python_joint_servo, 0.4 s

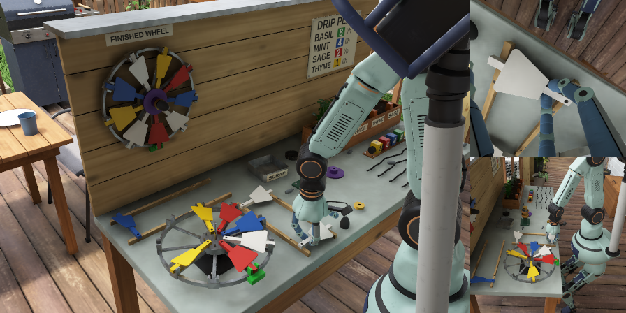R joints -7 -1 147 -15 28 -55, 229 8 878, -2 -10 -99, 25 96 -10, 72, tips 0 -108 131, 11 4 148, -11 4 148. Torso joints 219. Base. Camera -97 822 1607, 50 -71 -49, -82 -58 0
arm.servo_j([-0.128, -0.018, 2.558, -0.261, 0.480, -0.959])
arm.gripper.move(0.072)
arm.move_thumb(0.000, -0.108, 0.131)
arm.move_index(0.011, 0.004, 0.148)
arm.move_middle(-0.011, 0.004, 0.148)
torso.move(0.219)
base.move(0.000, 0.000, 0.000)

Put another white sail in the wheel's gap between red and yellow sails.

arm.servo_j([-0.128, -0.028, 2.556, -0.257, 0.491, -0.964])
arm.gripper.move(0.058)
arm.move_thumb(0.000, -0.107, 0.131)
arm.move_index(-0.006, 0.006, 0.139)
arm.move_middle(0.008, 0.005, 0.137)
